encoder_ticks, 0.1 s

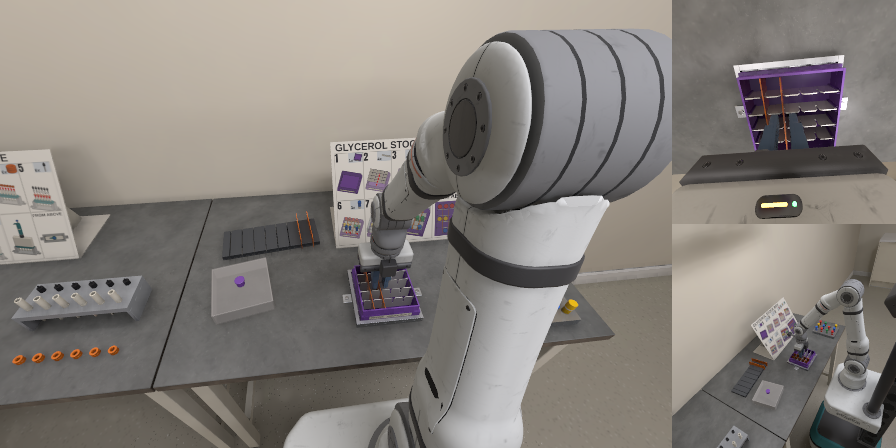R joints 3 9 135 0 36 -2, 405 -17 860, -1 0 -100, -1 -100 0, 14. Torso joints 402. Base. Camera 7 140 1439, 72 -9 -68, -12 -99 0
2081,2150,3587,2052,2461,2021,14,402,0,0,2048

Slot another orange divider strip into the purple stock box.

2055,2135,3539,2052,2525,2045,14,402,0,0,2048
